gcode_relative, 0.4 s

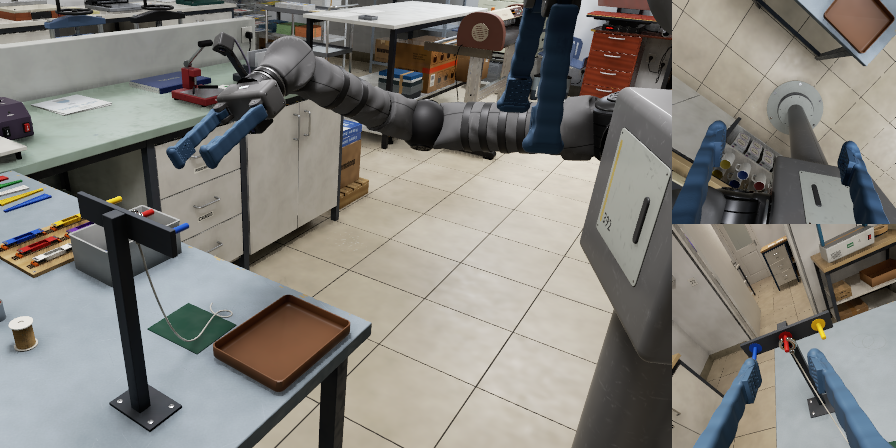R 698 21 353, 35 87 -34, 86 -44 -24, 53. L 293 173 477, 0 0 -100, 5 -100 0, 124. Camera 414 756 631, 10 -89 -44, -99 -13 4

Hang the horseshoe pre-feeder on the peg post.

M2
